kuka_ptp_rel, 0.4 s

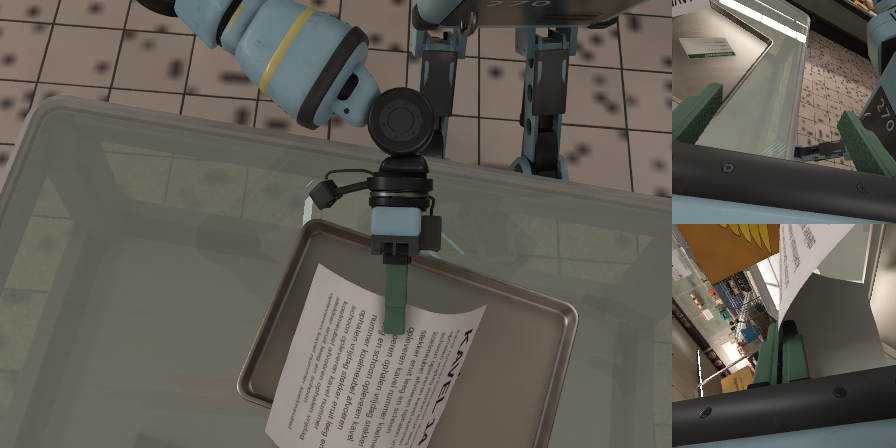R joints -21 127 59 117 -132 59 2, 631 -272 1086, 88 -5 -47, -46 17 -87, 2. L joints 99 41 -43 97 -51 78 -33, 487 103 1098, -22 -90 -38, -96 14 23, 110. Torso joints 364. Camera 942 -372 1949, -44 4 -90, 4 100 3

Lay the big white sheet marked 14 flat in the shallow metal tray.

R: PTP_REL {A1 -7.01, A2 3.18, A3 -0.20, A4 3.61, A5 -7.72, A6 3.68, A7 9.30}
R: GRIP(0.0)
L: PTP_REL {A1 -0.07, A2 0.07, A3 0.04, A4 0.01, A5 0.04, A6 0.02, A7 -0.07}
